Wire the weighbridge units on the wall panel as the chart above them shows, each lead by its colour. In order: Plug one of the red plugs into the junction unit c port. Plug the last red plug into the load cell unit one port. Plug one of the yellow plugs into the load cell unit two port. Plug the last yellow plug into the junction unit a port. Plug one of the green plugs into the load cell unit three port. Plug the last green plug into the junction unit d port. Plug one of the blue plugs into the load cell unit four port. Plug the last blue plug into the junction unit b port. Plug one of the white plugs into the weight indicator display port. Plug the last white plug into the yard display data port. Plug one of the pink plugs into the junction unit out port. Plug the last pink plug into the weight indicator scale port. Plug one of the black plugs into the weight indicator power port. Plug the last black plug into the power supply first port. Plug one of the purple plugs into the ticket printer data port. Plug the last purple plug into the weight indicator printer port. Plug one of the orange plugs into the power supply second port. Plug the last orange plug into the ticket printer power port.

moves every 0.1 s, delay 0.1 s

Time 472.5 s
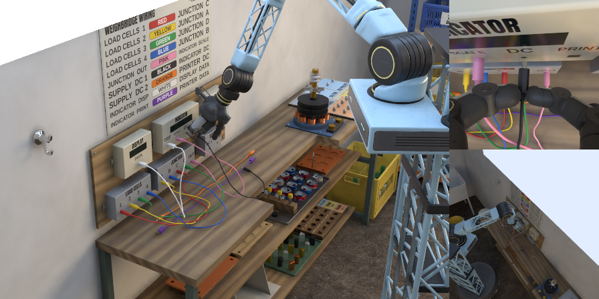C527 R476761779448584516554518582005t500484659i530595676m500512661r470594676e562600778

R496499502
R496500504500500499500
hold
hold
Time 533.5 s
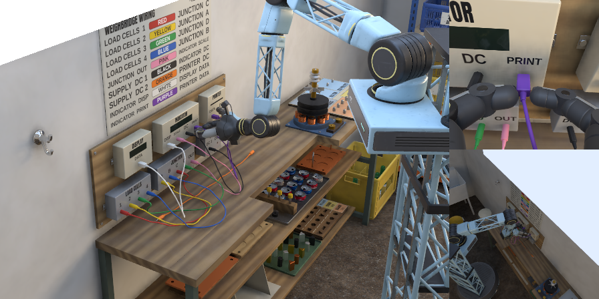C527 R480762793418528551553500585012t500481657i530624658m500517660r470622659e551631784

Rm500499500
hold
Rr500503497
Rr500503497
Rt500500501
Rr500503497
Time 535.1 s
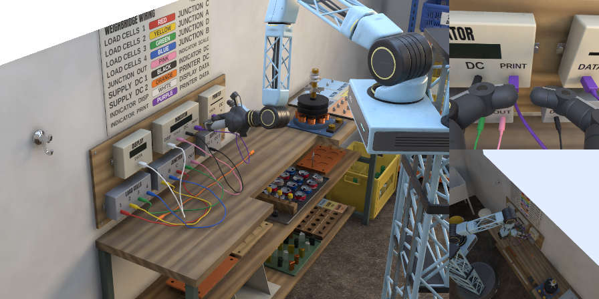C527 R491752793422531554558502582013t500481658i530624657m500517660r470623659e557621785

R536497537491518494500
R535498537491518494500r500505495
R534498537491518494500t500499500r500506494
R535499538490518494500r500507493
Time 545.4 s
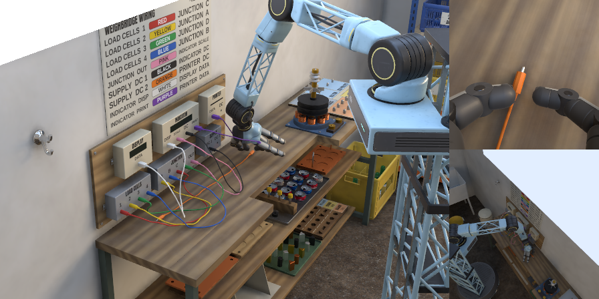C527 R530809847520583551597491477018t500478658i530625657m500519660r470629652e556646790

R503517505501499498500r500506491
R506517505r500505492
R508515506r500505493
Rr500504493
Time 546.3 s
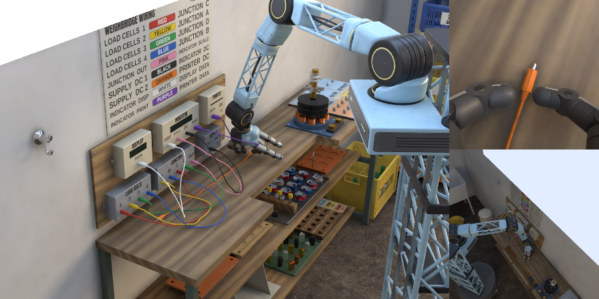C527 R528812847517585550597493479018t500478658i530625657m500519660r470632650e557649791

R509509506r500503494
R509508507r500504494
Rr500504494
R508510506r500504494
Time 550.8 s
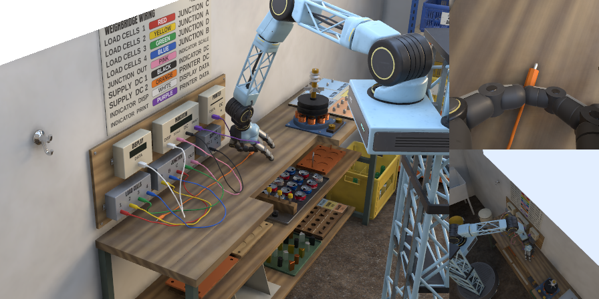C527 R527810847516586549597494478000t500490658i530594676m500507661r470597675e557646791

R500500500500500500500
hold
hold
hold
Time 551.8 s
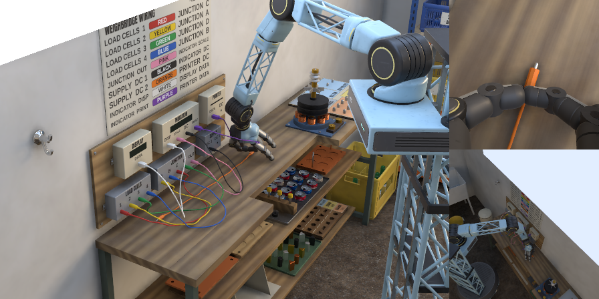C527 R526810847516586549597495478000t500489658i530605671m500508660r470602673e558646791

Rt500490501i500515488m500511501r500520485
Rm500506501r500515486
Rr500512488
Rt500499500r500508492
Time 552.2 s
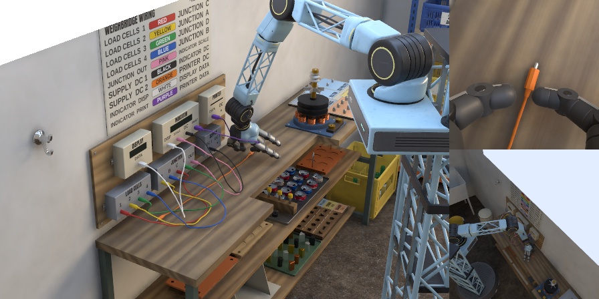C527 R526810847516586549597495478017t500479658i530624657m500519660r470626656e558646791

hold
Rr500506494
Rr500502498
Rr500499501
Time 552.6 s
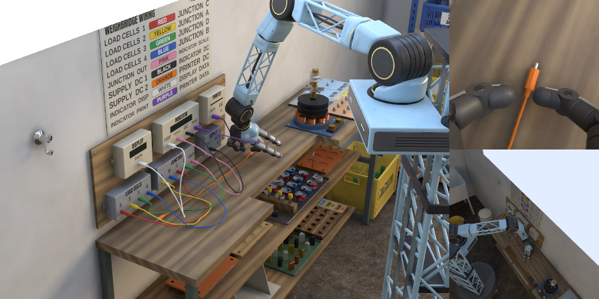C527 R526810847516586549597495478018t500478658i530624657m500519660r470632650e558646791

Rr500497503
Rr500496504
Rr500496503
R504502501r500496503
R513504503r500497502
R519503504r500498502
R519499503r500498502
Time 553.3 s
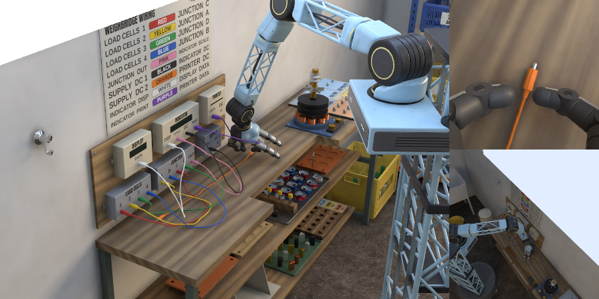C527 R528810847515586549597495478018t500478658i530624657m500519660r470625656e558646791

R514497502
Rr500500501
R506502503
Rr500501500
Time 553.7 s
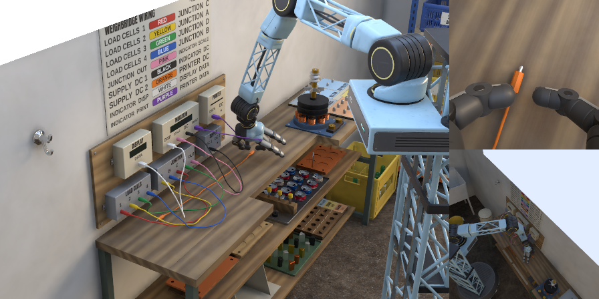C527 R532808847515586549597495478018t500478658i530624657m500519660r470623658e560643792

hold
R504504502
R501508503502499498500r500501499
R498513504503499497500r500502498
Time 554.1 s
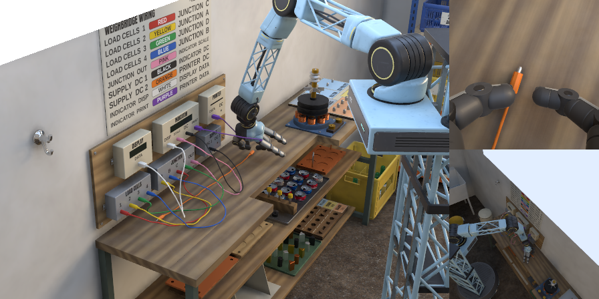C527 R532808847516586549597495478018t500478658i530624657m500519660r470623658e560643792

R497517504503500496500
R499518505r500503497
R503518505502499497500r500503496
R506518505r500504495
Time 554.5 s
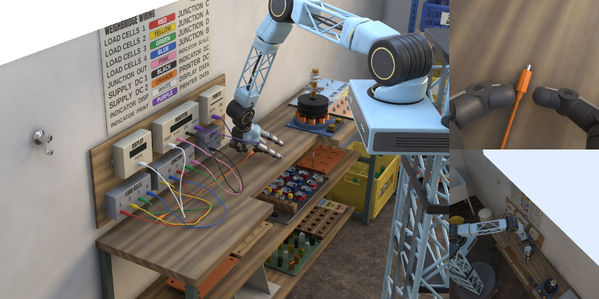C527 R529811847518584551597493478018t500478658i530624657m500519660r470623659e556648791

R508517505502500497500r500505494
Rr500507493
Rr500507492
Rr500507492
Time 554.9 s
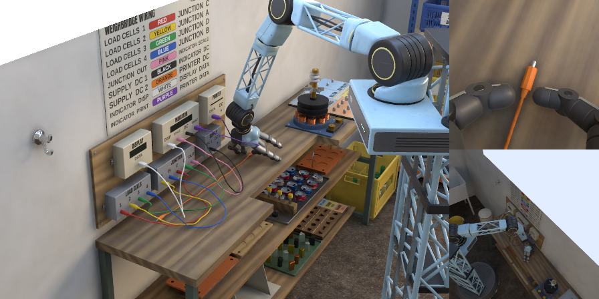C527 R528813846516585550597494479018t500478658i530624657m500519660r470623658e556649791

R510513507r500506492
Rr500507491
Rr500508490
Rr500508489
R509513506r500508489
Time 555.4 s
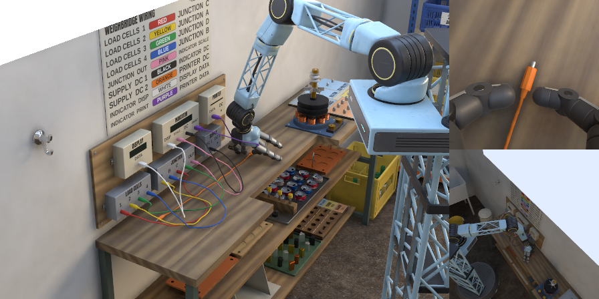C527 R528813847516585550598494479018t500478658i530624657m500519660r470627655e557649791

Rr500508490
Rr500507490
R510513507r500506491
R510509504502500496500t500497500m500503500r500506492
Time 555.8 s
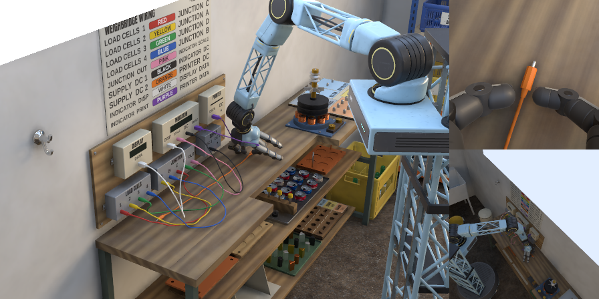C527 R528813846516585550598494479018t500478658i530624657m500519660r470631650e557649791

R511501500502501497500r500505492
R510494495502501498500m500503500r500505493
R508489492501501498500t500495500m500505500r500504493
R505484489500500499500t500498500m500502500r500504493
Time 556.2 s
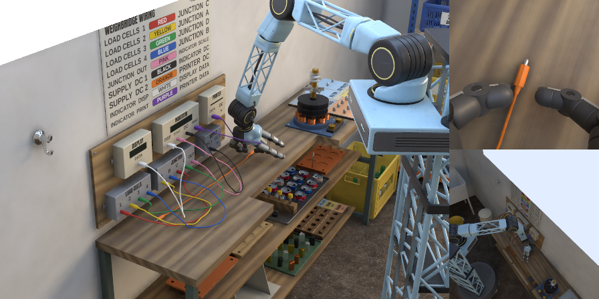C527 R530810845516585549597494478024t500475658i530624657m500522660r470632650e558645791

R503480488500500501500t500495500m500505500r500504494
R500478485500500502500t500499500m500501500r500504494
R499477485499500503500t500495500m500504500r500503494
R498476485498500504500t500498500m500501500r500503494
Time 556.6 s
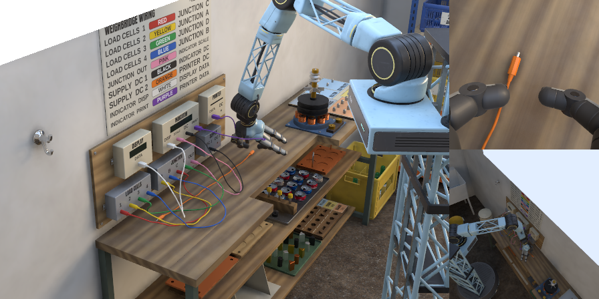C527 R531802839515586549597496477031t500472658i530624657m500526660r470632650e559637790

R500476486497499506500t500495500m500505500r500504494
R500476487496499508500t500498500m500502500r500504494
R499476488496499509500t500495500m500505500r500504494
R497476488495499509500t500498500m500501500r500504494
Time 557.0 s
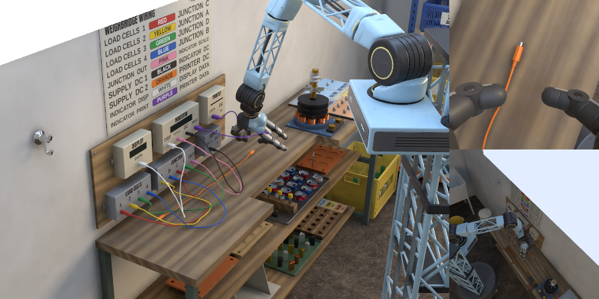C527 R530793834506589545598505478038t500469658i530624657m500530660r470631650e564625790

R497476487495499510500t500496500m500504500r500504494e532475507
R497475487495499511500t500498500m500501499r500504494
R498475488495499511500t500495503m500505502r500504493
R497475488495498511500t500498500m500501500r500504493
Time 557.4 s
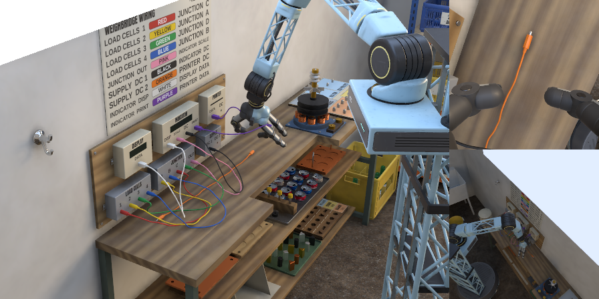C527 R529783828493592540596517479044t500465658i530624657m500533660r470631651e575614793

R496476487495498511500t500496504m500504504r500504493
R497476487495498511500m500503503r500504493
R497476487495498511500t500494508m500506508r500504493
R497477488496498511500t500498503m500502503r500504493
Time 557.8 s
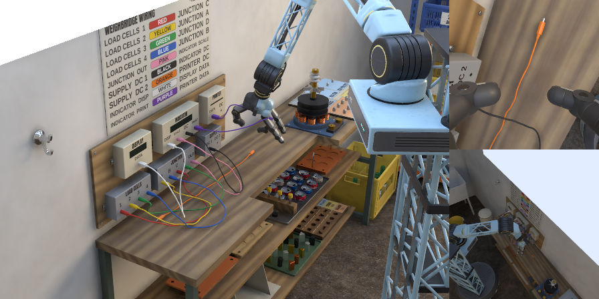C527 R527773823478592533593529480053t500461661i530624657m500537664r470631651e591607795

R497479490496499510500t500495507m500504507r500504493
R498486493497499507500t500495507m500504507r500504493
R499493497r500504493
Rt500498503m500502503r500504493
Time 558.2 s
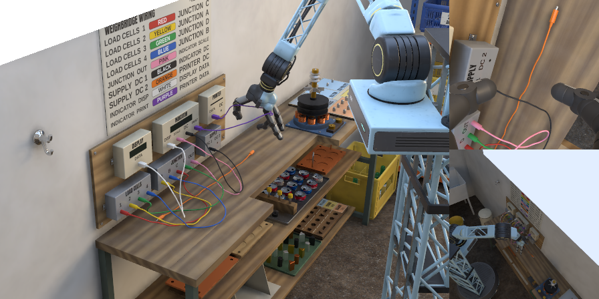C527 R526765819468590529590539480065t500454671i530624657m500543673r470631651e605604797

R500500500500500501500r500504493
Rr500504493
Rr500504493
Rr500504493
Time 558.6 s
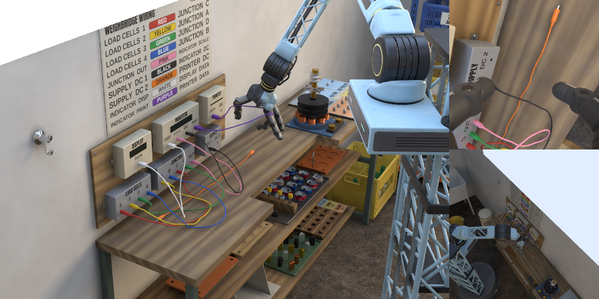C527 R526765819467590529590540480068t500453672i530624657m500544674r470631651e608604798

Rr500505493
R500501500r500505493e491496497
Rr500505493e485492494
Rr500504493e480490491
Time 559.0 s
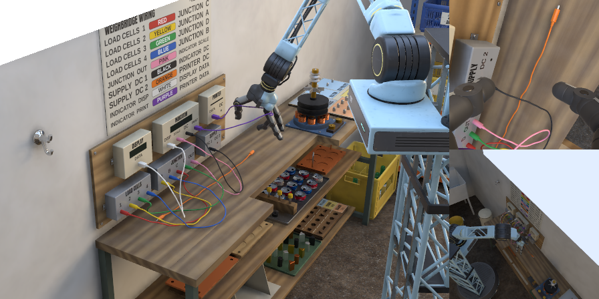C527 R526765820467590529590540480067t500454672i530624657m500544674r470631650e607604798

Rr500504493e481490491
Rr500504493e481490491
R500498499499500500500r500504493e486491493
R499497499r500504493e493493495
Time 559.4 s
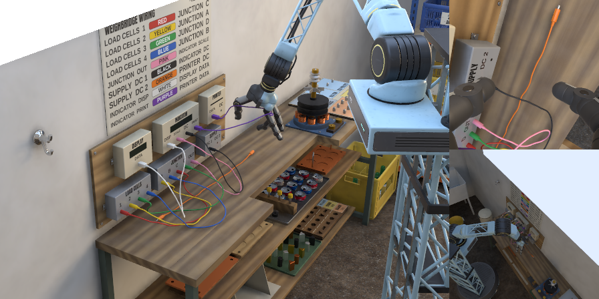C527 R526765819467590529589540480067t500454672i530624657m500544674r470631650e600600794

R499495499499499501500r500504493e500495497
R498494498499499502500r500504493e505497499
R498494498499499502500r500504493e508498501
R498495499499499502500r500504493e509499502
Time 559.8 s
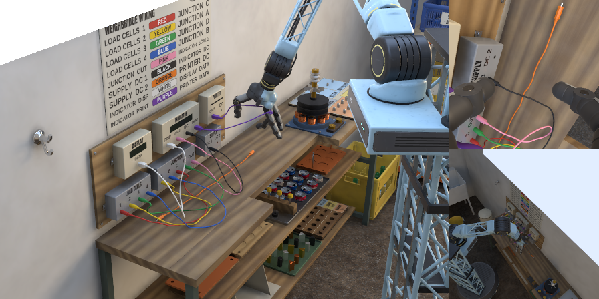C527 R525763819465589527589541480067t500454672i530624657m500544674r470631650e599598793

R499495499500499502500r500504493e510500502
R498494499500499503500r500504493e510500501
R498494498499499503500r500504493e510499501
R498494499r500504493e510499502
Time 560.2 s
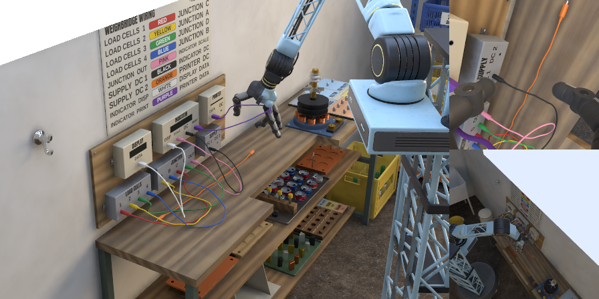C527 R524761818461588526588544481067t500454672i530624657m500544674r470631650e603598794

R498495499499499502500r500504493e510500502
R498495499499499502500r500504493e510500502
R498495498499499502500r500504493e510500501
R498494498499499502500r500504493e510500502
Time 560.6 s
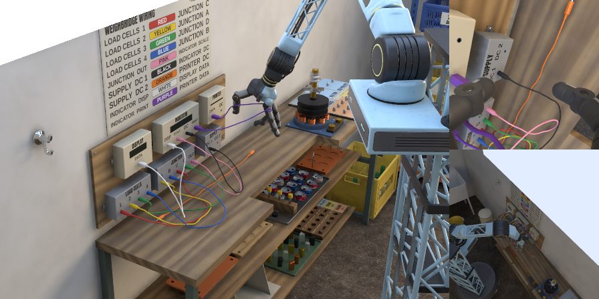C527 R524759818459588525587546481067t500454672i530624657m500544674r470631650e606597794

R498495498499499502500r500504493e510501502
R498494499499499503500r500504493e511501502
R498495499r500504493e510501501
R499494499500499502500r500504493e510500501
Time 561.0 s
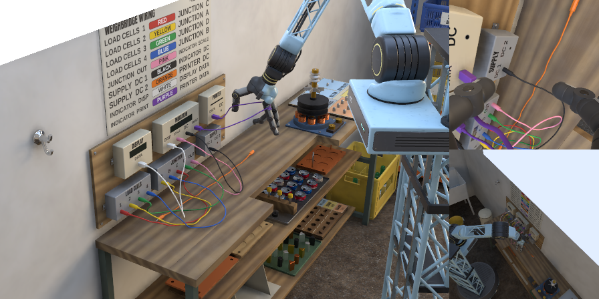C527 R523757817456587523586548482067t500454672i530624657m500544674r470631650e610597795

R498494498499499502500r500504494e509500501
R498494498499499502500r500504494e510499501
R498495499499499502500r500504494e510501502
R498495499499499503500r500504493e510502502
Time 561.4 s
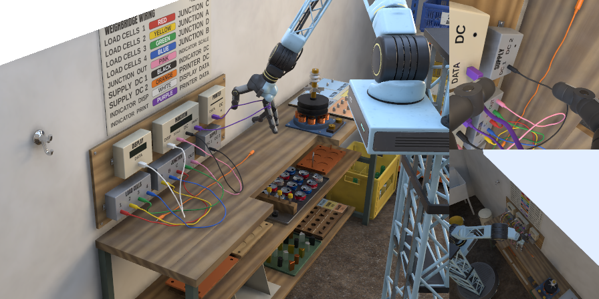C527 R522754817454586522585550482067t500454672i530624657m500544674r470631651e613597795

R498495498r500504493e511502502
R498495498499499502500r500504493e510501501
R498494499499499502500m500500501r500504493e509501501
R498494499499499503500r500504493e509501501
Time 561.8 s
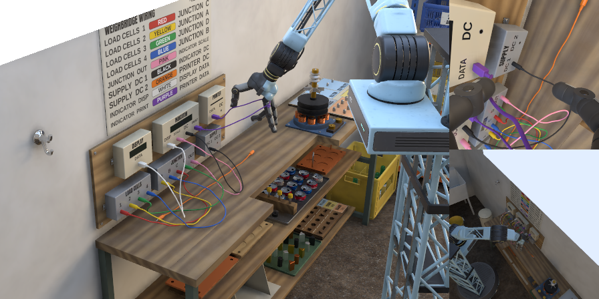C527 R521753816451585520583552483067t500454672i530624657m500544674r470631651e617597795

R498494498r500504493e510501501
R498495498499499502500r500504493e510502501
R498494499499499502500r500504493e510502501
R498494499499499502500r500504493e509501501
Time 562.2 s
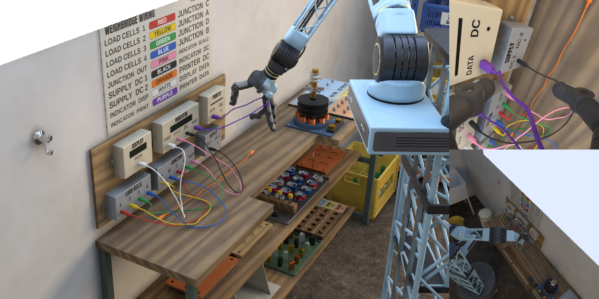C527 R520750815448584519582554483067t500454672i530624657m500544675r470631651e620598796

R498494499500499502500m500500499r500504493e509501501
R498495499500499503500r500504493e509502501
R498495499499499503500r500504493e510502501
R498494499499499502500r500504493e510502501
